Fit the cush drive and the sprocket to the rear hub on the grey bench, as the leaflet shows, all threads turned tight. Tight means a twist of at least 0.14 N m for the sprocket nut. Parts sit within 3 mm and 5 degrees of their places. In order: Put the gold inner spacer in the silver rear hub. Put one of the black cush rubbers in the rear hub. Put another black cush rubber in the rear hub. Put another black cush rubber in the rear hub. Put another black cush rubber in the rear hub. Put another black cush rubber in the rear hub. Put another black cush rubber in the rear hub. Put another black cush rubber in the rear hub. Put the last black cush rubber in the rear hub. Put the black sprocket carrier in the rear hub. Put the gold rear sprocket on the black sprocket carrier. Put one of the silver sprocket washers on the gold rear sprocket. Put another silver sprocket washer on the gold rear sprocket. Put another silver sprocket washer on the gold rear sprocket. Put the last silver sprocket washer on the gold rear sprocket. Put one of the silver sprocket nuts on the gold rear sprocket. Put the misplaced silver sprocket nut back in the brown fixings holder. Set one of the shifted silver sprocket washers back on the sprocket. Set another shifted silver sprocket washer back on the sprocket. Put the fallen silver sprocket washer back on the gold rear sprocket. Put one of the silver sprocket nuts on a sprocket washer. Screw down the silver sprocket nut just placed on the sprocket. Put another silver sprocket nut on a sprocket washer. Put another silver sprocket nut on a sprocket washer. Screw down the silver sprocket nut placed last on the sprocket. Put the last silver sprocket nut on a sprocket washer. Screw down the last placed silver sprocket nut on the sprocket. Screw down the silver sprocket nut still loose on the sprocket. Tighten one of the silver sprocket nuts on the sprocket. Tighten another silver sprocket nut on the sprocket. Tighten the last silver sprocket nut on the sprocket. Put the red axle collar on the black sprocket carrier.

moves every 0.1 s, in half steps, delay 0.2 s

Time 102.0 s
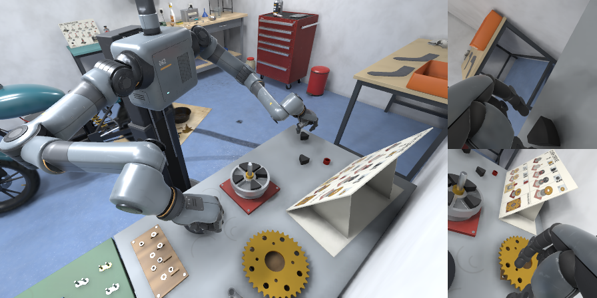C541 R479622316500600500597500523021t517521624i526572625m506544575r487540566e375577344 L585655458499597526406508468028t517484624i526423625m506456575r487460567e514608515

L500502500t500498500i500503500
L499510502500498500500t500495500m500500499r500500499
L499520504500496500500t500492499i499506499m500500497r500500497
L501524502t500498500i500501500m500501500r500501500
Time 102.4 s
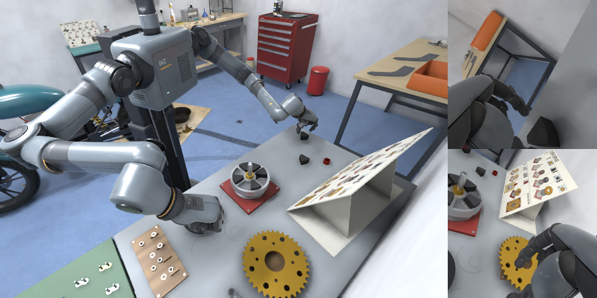C541 R479622316500600500597500523021t517521624i526572625m506544575r487540566e375577344 L585656458500597526406508467027t517483624i526424625m506456575r487460567e514608516

L500522500t500501500m500500501r500500501
L498514501t500503500
hold
hold
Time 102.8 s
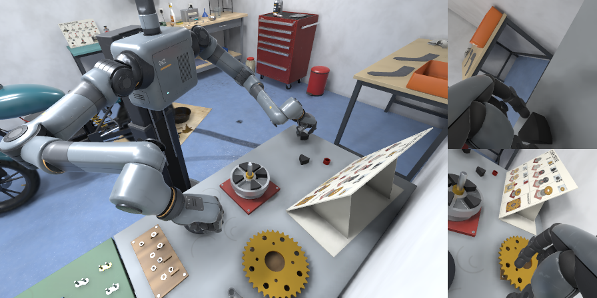C541 R479622316500600500597500523021t517521624i526572625m506544575r487540566e375577344 L585660459499597526406508466022t517480624i526426625m506456575r487460567e513609515

hold
Lt500495500i500505500
hold
Lt500495500
Lt500496500i500505500
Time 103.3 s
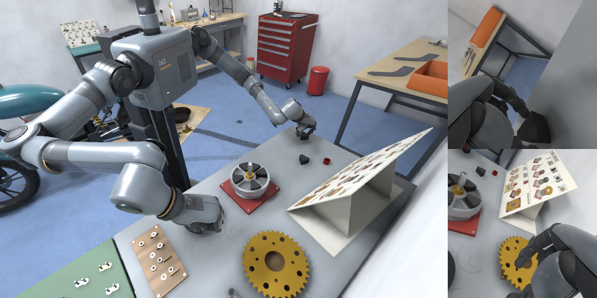C541 R479622316500600500597500523021t517521624i526572625m506544575r487540566e375577344 L584661459499597526406508466021t517479623i526428625m506456575r487460567e513609515

Lt500497500i500505500
Lt500497500i500505500
Lt500499500i500502500
Lt501495499i500505498m500500497r500500497
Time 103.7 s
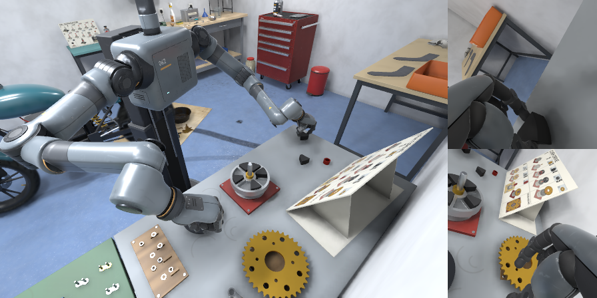C541 R479622316500600500597500523021t517521624i526572625m506544575r487540566e375577344 L584661459499597526406508466015t517475624i525433625m506456575r487460567e513609515

hold
Lt501493498i500507498m500500497r500500497
Lm500500497r500500497
Lm500500497r500500497
Lm500500497r500500497
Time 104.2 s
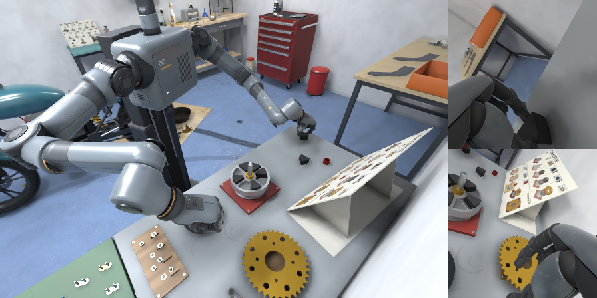C541 R479622316500600500597500523021t517521624i526572625m506544575r487540566e375577344 L584661459499597526406508466013t517474623i525433624m506456572r487460564e513609515

L500486500t501493499m500500497r500500497
L497466497500502500500m500500497
L486452487500512500500m500500497r500499498
L468448473500524500500e506488521
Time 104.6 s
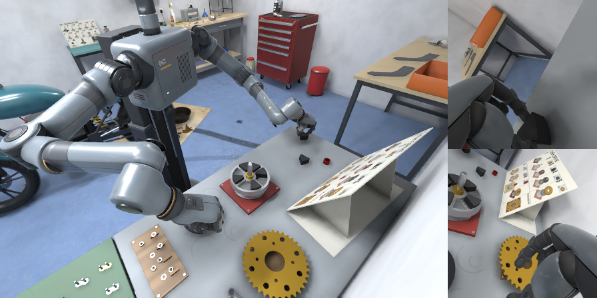C541 R479622316500600500597500523021t517521624i526572625m506544575r487540566e375577344 L584659459499597526406508466013t517474623i525434625m506456568r487459560e513609515

L455456464500532500500e504490524
L452468461500534500500
L452478461501534502500
L452480459501536502500
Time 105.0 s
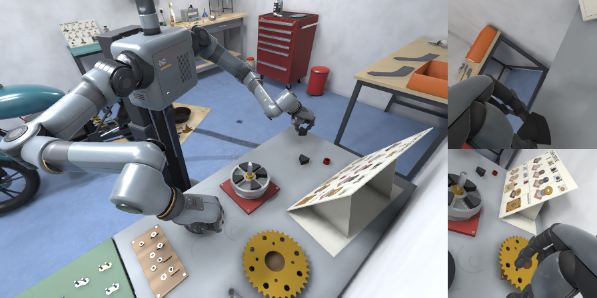C541 R479622316500600500597500523021t517521624i526572625m506544575r487540566e375577344 L579649453504597526402509481013t517474623i525433625m506456566r487459559e514607519

L452480459500536500500
L452480461500536500500
L452480461498534501500
L450480459499536502500e506490507
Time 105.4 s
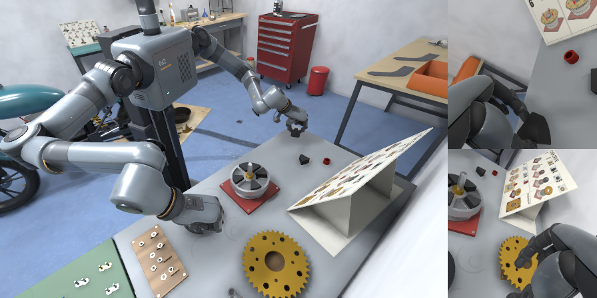C541 R479622316500600500597500523021t517521624i526572625m506544575r487540566e375577344 L568645444510596524401509508013t517474623i525433625m506456566r487459559e514607522

L452482459501536502500
L452480461500536500500
L452480461500536500500
L452480461498534501500
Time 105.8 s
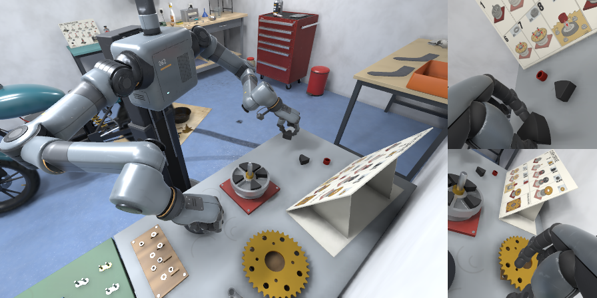C541 R479622316500600500597500523021t517521624i526572625m506544575r487540566e375577344 L558640435516596521407508535013t517474623i525433625m506456566r487459559e514605523

L452480461498534501500
L452480461501536502500
L452480459501536502500e513486493
L452480459498536501500
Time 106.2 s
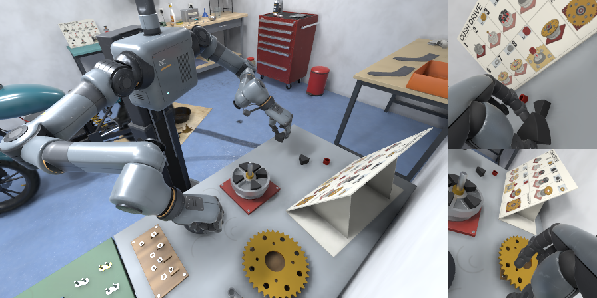C541 R479622316500600500597500523021t517521624i526572625m506544575r487540566e375577344 L548636426521596515419508558013t517474623i525433625m506456566r487459559e515605523

L452480461498536501500
L452480461500536500500
L452480461500536500500
L452480461500536500500
